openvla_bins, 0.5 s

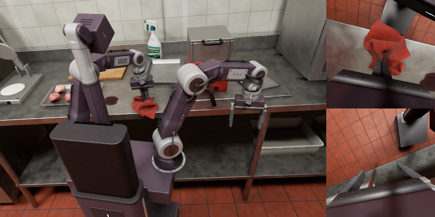R 361 70 1015, 7 80 60, -98 -6 19, 110. L -89 -45 1227, 14 72 68, -99 11 9, 3. Camera 1610, -7 -80 -60

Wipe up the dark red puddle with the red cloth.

128 128 128 128 128 128 255 130 105 159 128 128 128 12
